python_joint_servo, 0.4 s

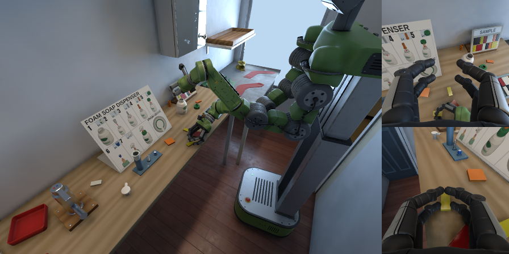R joints -37 8 32 64 45 -61 73, 551 270 27, 38 76 -53, 89 -45 0, 0, tips 18 -9 143, 18 6 142, -18 17 146, -18 -17 146. L joints 11 0 87 49 63 -112 103, 657 195 286, 70 -32 -64, -42 -91 0, 42, tips 18 29 147, 18 -29 147, -18 -28 147, -18 29 146. Torso joints 658. Base. Camera 253 918 712, 32 -70 -63, -91 -40 -2
right.servo_j([-0.637, 0.142, 0.554, 1.120, 0.790, -1.071, 1.281])
right.gripper.move(0.000)
right.move_thumb(0.018, -0.009, 0.143)
right.move_index(0.018, 0.006, 0.142)
right.move_middle(-0.018, 0.017, 0.146)
right.move_ring(-0.018, -0.017, 0.146)
left.servo_j([0.187, 0.001, 1.518, 0.860, 1.095, -1.953, 1.795])
left.gripper.move(0.042)
left.move_thumb(0.018, 0.029, 0.147)
left.move_index(0.018, -0.029, 0.147)
left.move_middle(-0.018, -0.028, 0.147)
left.move_ring(-0.018, 0.029, 0.146)
torso.move(0.658)
base.move(0.000, 0.000, 0.000)

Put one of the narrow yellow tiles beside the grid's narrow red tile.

right.servo_j([-0.637, 0.128, 0.596, 1.144, 0.789, -1.127, 1.328])
right.move_thumb(0.018, -0.008, 0.143)
right.move_index(0.018, 0.005, 0.141)
right.move_middle(-0.018, 0.005, 0.141)
right.move_ring(-0.018, -0.005, 0.142)
left.gripper.move(0.041)
left.move_middle(-0.018, -0.028, 0.146)
left.move_ring(-0.018, 0.028, 0.146)
